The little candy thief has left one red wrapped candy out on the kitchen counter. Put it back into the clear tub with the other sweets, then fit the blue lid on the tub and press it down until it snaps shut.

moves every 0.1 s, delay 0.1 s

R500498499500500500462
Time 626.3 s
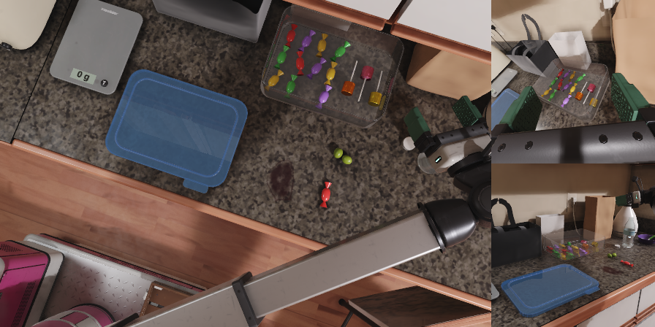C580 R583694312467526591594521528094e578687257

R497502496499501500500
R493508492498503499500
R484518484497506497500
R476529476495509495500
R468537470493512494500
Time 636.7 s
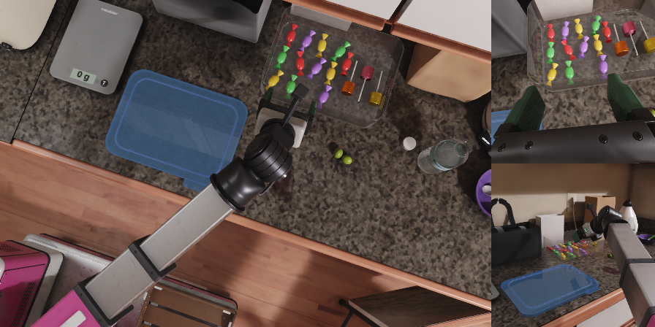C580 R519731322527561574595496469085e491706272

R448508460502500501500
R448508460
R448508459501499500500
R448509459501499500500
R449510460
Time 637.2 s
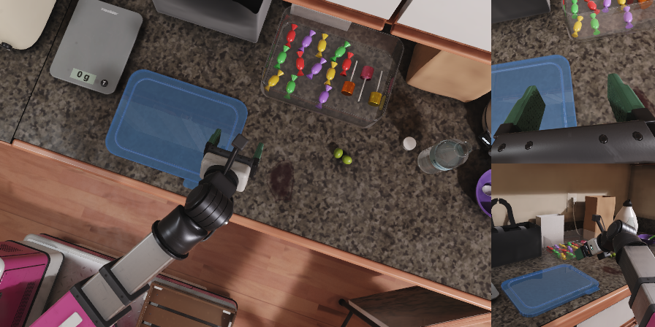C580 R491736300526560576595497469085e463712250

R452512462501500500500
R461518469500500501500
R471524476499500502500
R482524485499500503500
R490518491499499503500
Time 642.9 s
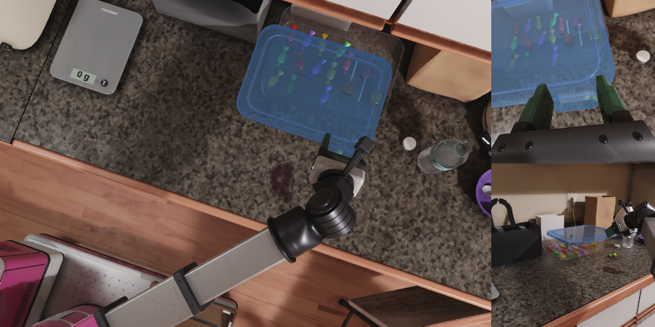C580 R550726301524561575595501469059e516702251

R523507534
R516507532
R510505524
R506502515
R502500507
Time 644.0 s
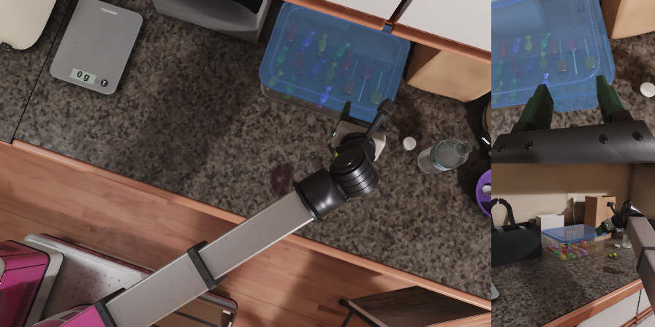C580 R560731318524561575595500469059e528706269

R501502497503500501500
R501502497503500501500
R501502498
R500502498502500501500
R500502499
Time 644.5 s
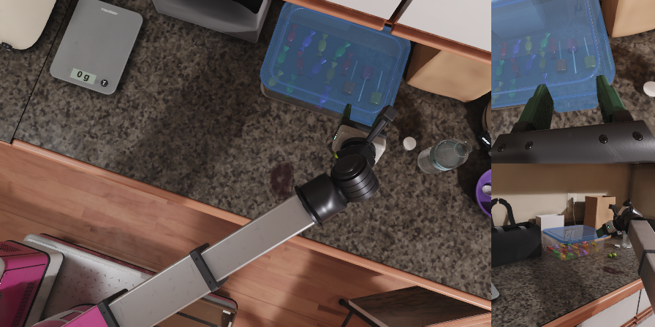C580 R560733318523559578595503469059e529709267

R500502500
R499501501500500500500
R498500502499500499500
R499500502498500499500
R500500500498500499500
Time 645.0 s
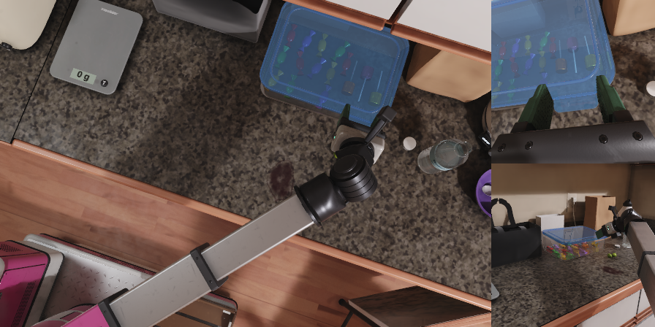C580 R560735318523559578595503469059e529710267

R500500499498500499500
R500500499498500500500
R500500499498500500500
R500500499
hold
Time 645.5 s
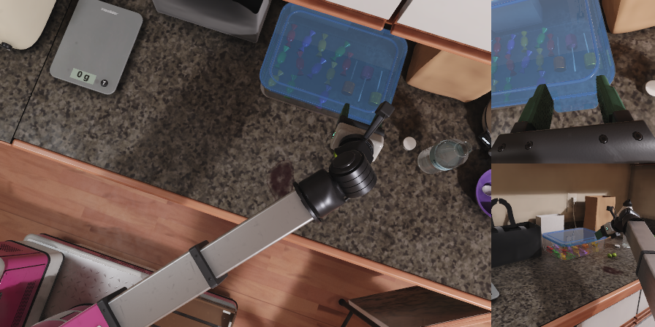C580 R560736319524562575595501469059e528710269

hold
hold
R500499499500500500514
hold
hold
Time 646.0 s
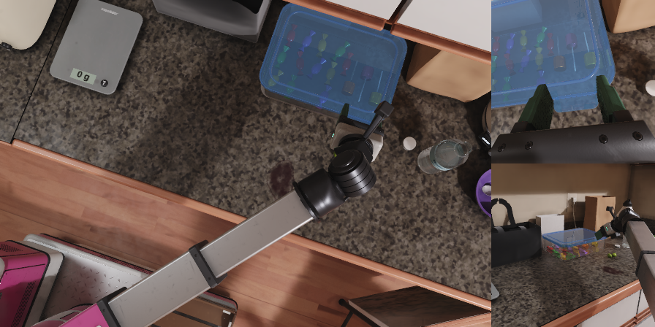C580 R560736319524562575595500469059e528710269

hold
R500498498
R500491498
R499484499500500500460
R495479510500500500460
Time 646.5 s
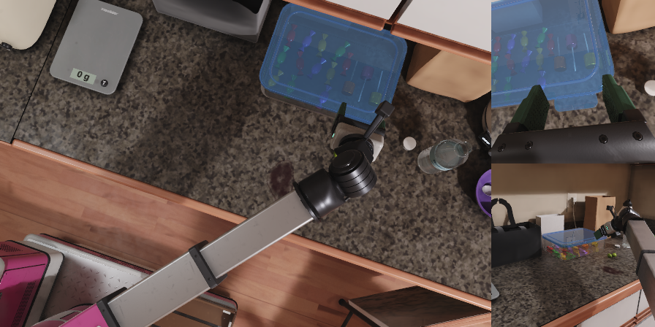C580 R560734319524562575595500469073e528709269

R490479525501500500464
R486486540
R484494549
R483498552500500499500
R482500552
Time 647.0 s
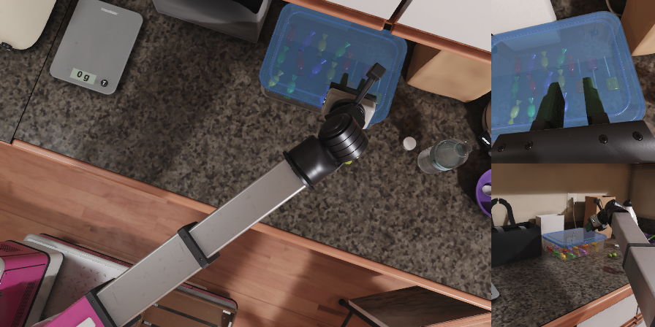C580 R553728337524562575595501469028e523703283

R485504542
R490509529
R495511515
R498510505
R500508499
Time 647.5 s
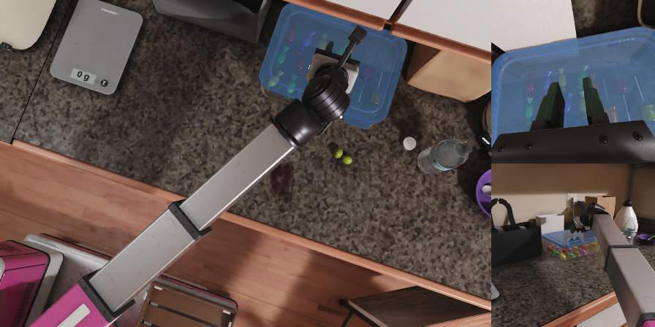C580 R548732354525562575595500469028e518706301

R500506498
R500504499
R500505499
R500507499
R500509499
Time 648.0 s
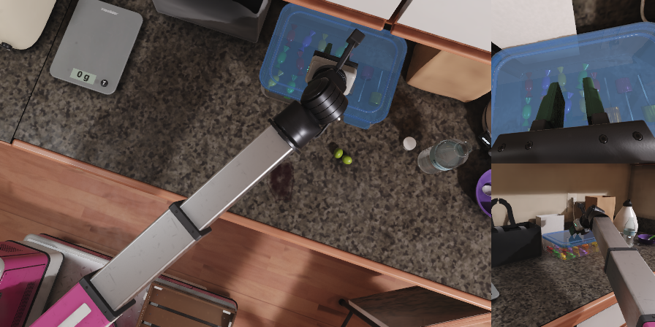C580 R547734354525561575595500469028e518709301

hold
R501509500
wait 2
R500501500
R500493499499500500540
R500476498499500500540
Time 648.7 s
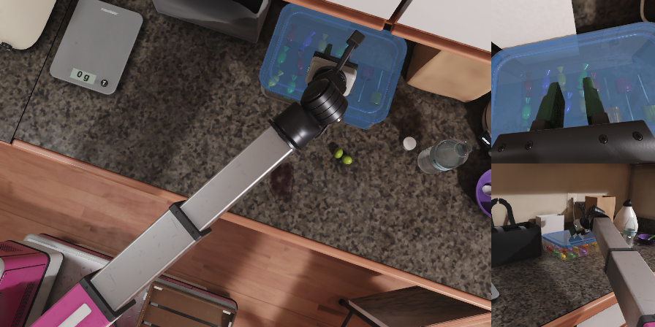C580 R547735354525561575595500469028e518709301

R497461494500500500540
R486460484500500500527
R474468474
R467474468
R466479466
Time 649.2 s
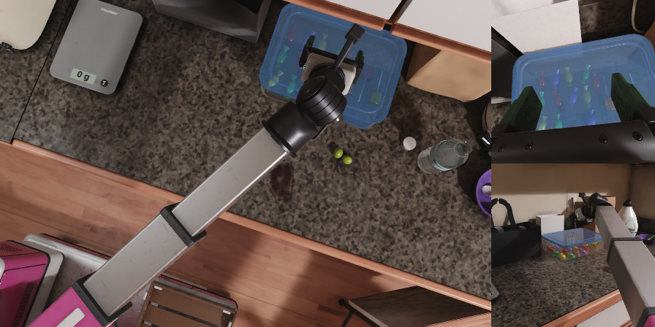C580 R542720348525561575595500469094e512695295

R467481467
R470483470
R478486477
R486491485
R494495493
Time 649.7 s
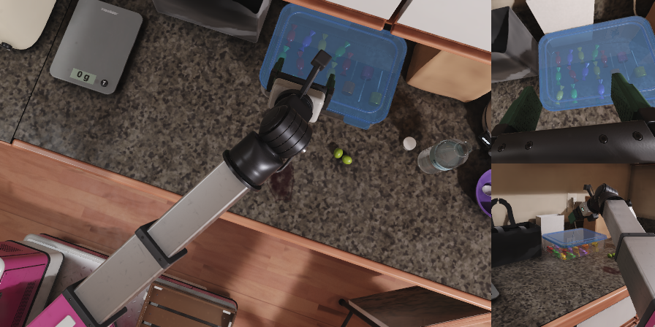C580 R526711332525561575595500469094e497688280

R498497497
hold
hold
hold
hold
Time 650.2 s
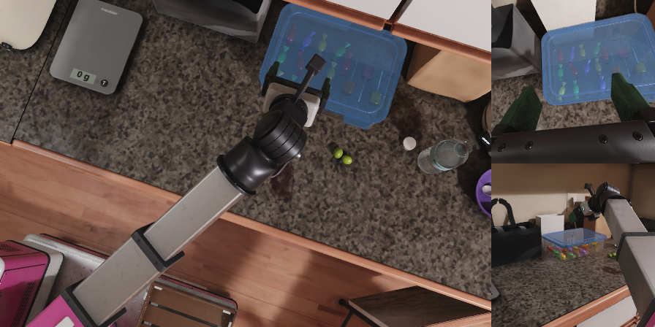C580 R524710331525561575595500469094e495687278

hold
hold
hold
hold
hold
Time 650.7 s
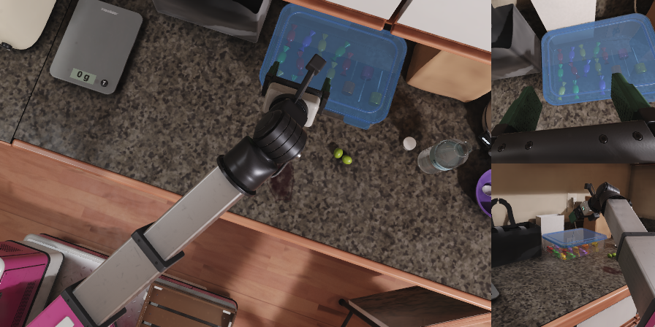C580 R524710331525561575595500469094e495687278

done
